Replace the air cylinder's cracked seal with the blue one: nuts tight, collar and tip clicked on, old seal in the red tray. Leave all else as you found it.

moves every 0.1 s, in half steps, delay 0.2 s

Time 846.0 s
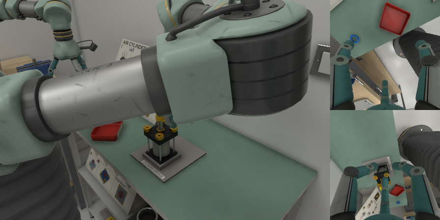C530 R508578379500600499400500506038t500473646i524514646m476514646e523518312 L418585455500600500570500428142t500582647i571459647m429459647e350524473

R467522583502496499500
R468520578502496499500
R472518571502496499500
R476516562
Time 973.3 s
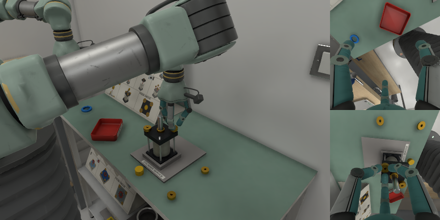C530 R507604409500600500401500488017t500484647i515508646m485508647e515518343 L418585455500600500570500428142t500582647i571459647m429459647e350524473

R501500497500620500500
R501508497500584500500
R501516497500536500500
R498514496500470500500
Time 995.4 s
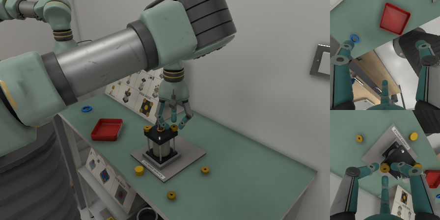C530 R507604409500600500420500560032t500476647i521512647m479512647e514518344 L418585455500600500570500429142t500582647i571459647m429459647e350524473

hold
hold
hold
R499498498500498500500t500506500i495497500m505497500
R499498498500496500500
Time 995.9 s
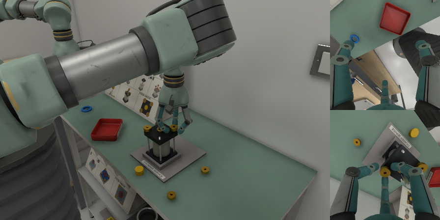C530 R507607409500600500422500563032t500476647i521512647m479512647e515519344 L418585455500600500570500428142t500582647i571459647m429459647e350524473

R499498498500496500500t500506500i495497500m505497500
R498498496500496500500t500506500i495497500m505497500
R498498496500496500500t500504498i496498498m504497498
R498498496500488500500t500506496i492495495m509495495
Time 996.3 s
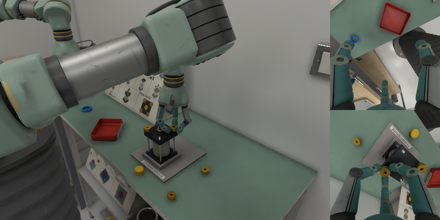C530 R507607409500600500421500561023t500481648i517510648m483510648e515519344 L418585455500600500570500428142t500582647i571459647m429459647e350524473

R499500498500452500500t500509495i488493493m512493493
R499498498500412500500i489493494
R499498498502384499500
R500496496502374499500
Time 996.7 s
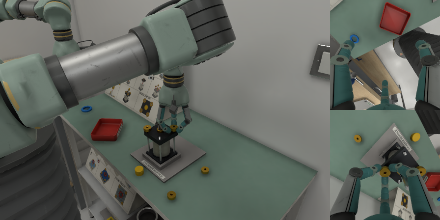C530 R507607409500600500408500539021t500482646i516509646m484509647e514519344 L418585455500600500570500428142t500582647i571459647m429459647e350524473

R500496496500370500500m511494494
R500496496500378500500
R499492498500414500500
R499488498
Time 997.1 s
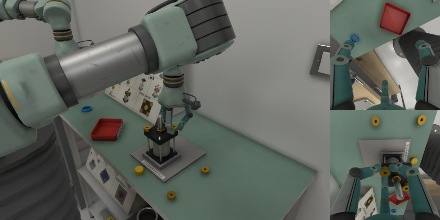C530 R507607409500600500407500463021t500482646i516509646m484509646e514519344 L418585455500600500570500428142t500582647i571459647m429459647e350524473

hold
R498492496
hold
hold
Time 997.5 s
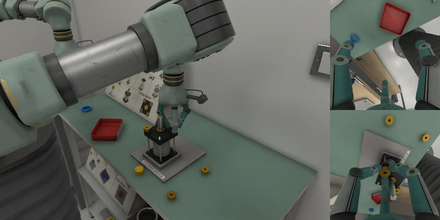C530 R507606409500600500415500447021t500482646i516509646m484509646e514518344 L418585455500600500570500428142t500582647i571459647m429459647e350524473

hold
R499488498e496492505
R499474498
R499456498500498500500
R498444496501496502500
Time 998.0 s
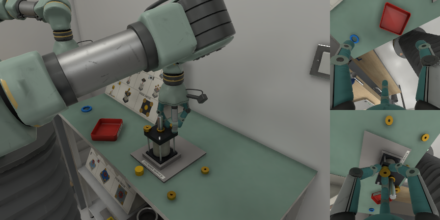C530 R507604409500600500415500447021t500482646i516509646m484509646e514516344 L418585455500600500570500429142t500582647i571459647m429459647e350524473

R499438494501494502500
R502440490500490500500
R506454477500488500500
R511470465500488500500
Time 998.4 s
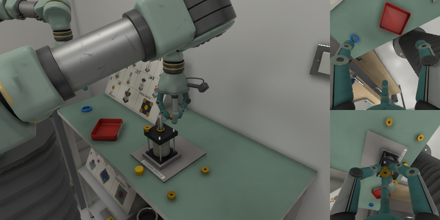C530 R507595408500600500417500444021t500482646i516509646m484509646e513510342 L418585455500600500570500428142t500582647i571459647m429459647e350524473

R514494454500488500500
R515512451500486500500
R513530452500486500500
R513540455500486500500
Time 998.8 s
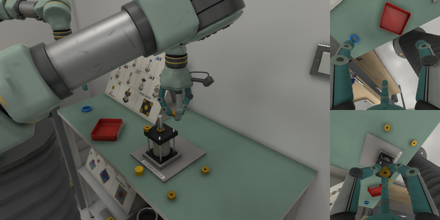C530 R510592402500600500422500437021t500482646i516509646m484509646e515508335 L418585455500600500570500428142t500582647i571459647m429459647e350524473

R511546460500486500500
R511550465500486500500
R510558463500486500500
R513566460500484500500i489495495m511495495
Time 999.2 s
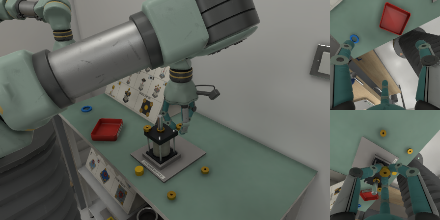C530 R512601395500600500428500431021t500482646i516509646m484509646e518512330 L418585455500600500570500428142t500582647i571459647m429459647e350524473

R512570458500484500500e518556479
R511568460500484500500e517558477
R511558465500486500500
R508550469500488500500
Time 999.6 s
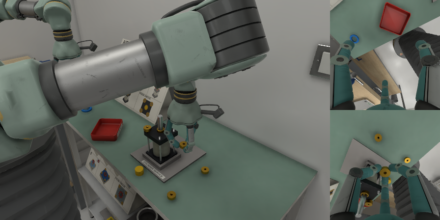C530 R515613388500600500435500424021t500482646i516509646m484509646e521521326 L418585455500600500570500428142t500582647i571459647m429459647e350524473

R506544472500490500500
R505540475502490499500
R506540477502490499500e506538490
R507542478502490499500e507544483
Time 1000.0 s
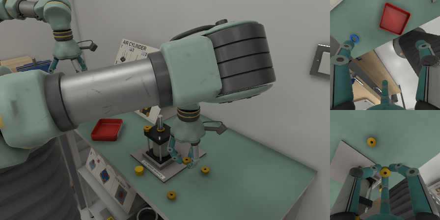C530 R516622383500600500440500420021t500482646i516509646m484509646e523527323 L418585455500600500570500428142t500582647i571459647m429459647e350524473

R506544481500492500500e505546488
R505546484500494500500
R501544488
R499540494
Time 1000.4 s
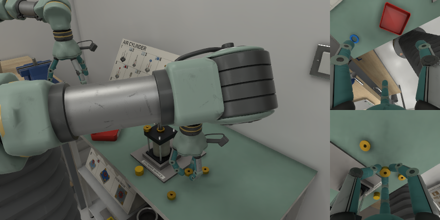C530 R518630380500600500445500417021t500482646i516509646m484509646e524534320 L418585455500600500570500429142t500582647i571459647m429459647e350524473

R499530498
R497522499
hold
hold
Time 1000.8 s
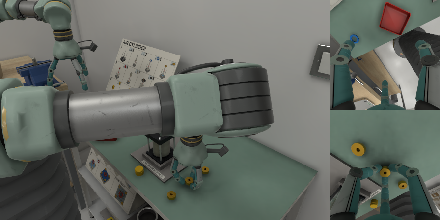C530 R518637380500600500445500416021t500482646i516509646m484509646e524538321 L418585455500600500570500429142t500582647i571459647m429459647e350524473

hold
Rt500504498i494497497m506497497
Rt500501500i499500500m501500500
R499498498t500498500i501501500m499501500
R498496496t500497500i502501500m498501500
R498486496t500496500i503502500m497502500
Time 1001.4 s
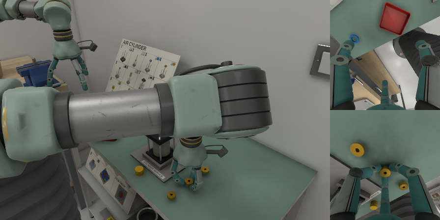C530 R518637380500600500445500416023t500481647i517510647m483510647e524538321 L418585455500600500570500428142t500582647i571459647m429459647e350524473

R498474496t500495500i505503500m495503500
R498454501i504502500m496502500
R493440504500502500500
R488430511500506500500t500499500
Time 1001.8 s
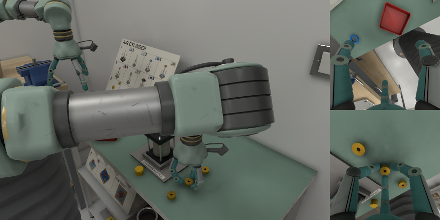C530 R518633380500600500445500416033t500476647i521512646m479513647e524536320 L418585455500600500570500428142t500582647i571459647m429459647e350524473

R482430514500508500500
R478432518500510500500
R476434519500512500500
R472432524500514500500
